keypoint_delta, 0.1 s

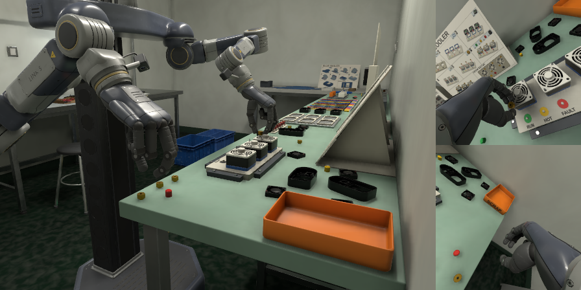R -110 167 484, 0 100 0, 88 0 -47, 23, tips 15 28 124, 24 66 126, 6 66 125, -10 40 66, -22 39 59. L 134 198 920, 0 100 0, -92 0 39, 17, tips 15 -31 124, 23 -63 126, 6 -63 126, -10 -40 66, -21 -39 60. Base. Camera 267, 0 26 97, 100 0 0

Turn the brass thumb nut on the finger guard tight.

R500500500496501502504501498t500500500i500500500m500500500r500500500l500500501 L499500499504500484501500518t500500500i500500500m500500500r500500500l501500499 B500500500
